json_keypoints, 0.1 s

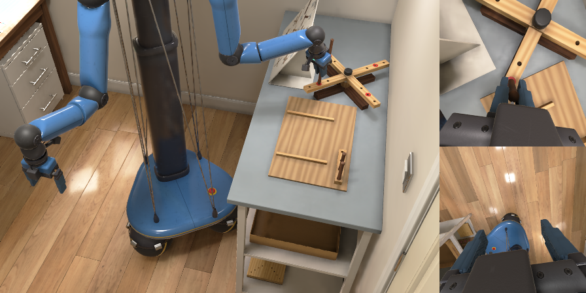R 377 -513 978, 0 0 -100, -62 -79 0, 94. L 158 615 944, -11 32 -94, 95 33 0, 17. Base. Camera 1509 -334 2229, -64 23 -73, 36 93 -1
{"right": {"points": [377.1, -512.7, 1098.2, 412.3, -468.0, 978.2, 342.1, -557.9, 978.3]}, "left": {"points": [171.1, 575.8, 1056.9, 175.4, 620.8, 944.2, 140.1, 608.7, 944.2]}, "base": [0.0, 0.0, 0.000]}

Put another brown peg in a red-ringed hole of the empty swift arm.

{"right": {"points": [377.1, -512.6, 1098.2, 412.3, -467.9, 978.2, 342.2, -557.8, 978.3]}, "left": {"points": [171.3, 575.8, 1054.7, 167.5, 618.1, 942.0, 148.2, 611.4, 942.0]}}
